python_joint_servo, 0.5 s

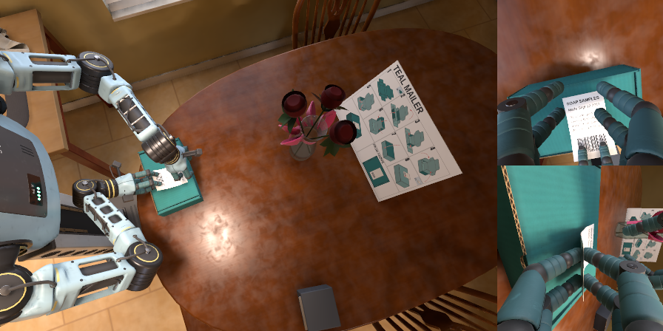R joints 41 11 -121 108 -19 -105 117, 293 1 861, 82 1 -57, 57 0 82, 0, tips 18 -3 129, 19 8 130, -19 8 129, -19 -3 129. L joints 47 17 -75 97 44 -91 150, 406 2 895, 11 -2 -99, -22 -98 -1, 36, tips 19 26 131, 19 -26 131, -19 -27 131, -19 26 132. Torso joints 803. Base. Camera 505 -310 1825, 11 24 -96, 93 -37 1
right.servo_j([0.709, 0.191, -2.109, 1.884, -0.333, -1.832, 2.037])
right.gripper.move(0.000)
right.move_thumb(0.018, -0.003, 0.129)
right.move_index(0.019, 0.008, 0.130)
right.move_middle(-0.019, 0.008, 0.129)
right.move_ring(-0.019, -0.003, 0.129)
left.servo_j([0.815, 0.300, -1.314, 1.700, 0.760, -1.595, 2.624])
left.gripper.move(0.036)
left.move_thumb(0.019, 0.026, 0.131)
left.move_index(0.019, -0.026, 0.131)
left.move_middle(-0.019, -0.027, 0.131)
left.move_ring(-0.019, 0.026, 0.132)
torso.move(0.803)
base.move(0.000, 0.000, 0.000)

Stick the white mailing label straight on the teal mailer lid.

right.servo_j([0.709, 0.192, -2.110, 1.884, -0.332, -1.828, 2.039])
right.move_thumb(0.018, 0.005, 0.125)
right.move_index(0.019, -0.012, 0.118)
right.move_middle(-0.019, -0.012, 0.117)
right.move_ring(-0.019, 0.007, 0.125)
left.servo_j([0.795, 0.293, -1.328, 1.686, 0.727, -1.569, 2.650])
left.gripper.move(0.037)
left.move_index(0.019, -0.027, 0.131)
left.move_ring(-0.019, 0.027, 0.132)
